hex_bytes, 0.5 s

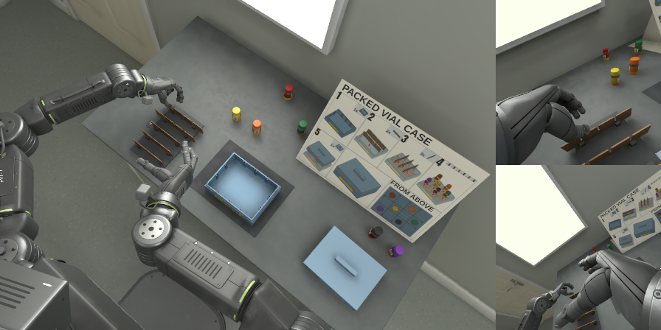R -172 712 305, -54 28 79, 84 27 47, 81, tips 13 -10 103, 18 89 104, 3 90 105, -11 90 102, -24 88 86. L -221 1004 602, 27 94 -21, -63 0 -78, 18, tips 12 -24 104, 20 -55 105, 5 -55 105, -8 -34 55, -17 -33 50. Base. Camera 1093, 0 93 37, 100 0 0

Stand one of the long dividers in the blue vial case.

8008008008008008000008008008008008008008008008008008008008008008007578109C8800800800C80800800800800800800800800800800800800800800800800800800
